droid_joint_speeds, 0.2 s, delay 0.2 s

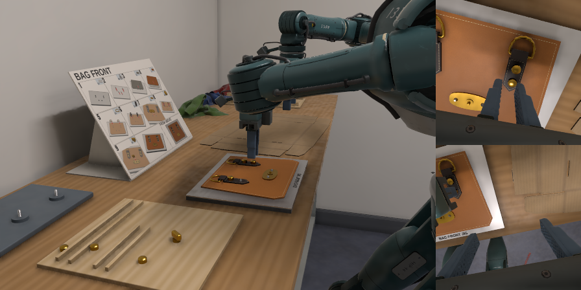R joints 92 71 -85 130 -85 95 -121, 338 -270 167, 0 0 -100, 0 -100 0, 92. L joints 76 -11 -88 70 75 -90 80, 409 -143 56, 0 1 -100, 0 -100 -1, 20. Torso joints 366. Base. Camera 188 841 371, 29 -91 -28, -95 -30 -1

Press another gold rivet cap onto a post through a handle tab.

[0.00, 0.01, 0.00, 0.00, 0.00, -0.01, 0.00, 0.17, 0.03, 0.76, -0.03, 0.69, 0.09, 0.03, -0.06, 0.78, 0.002, 0.000, 0.000, 0.00]
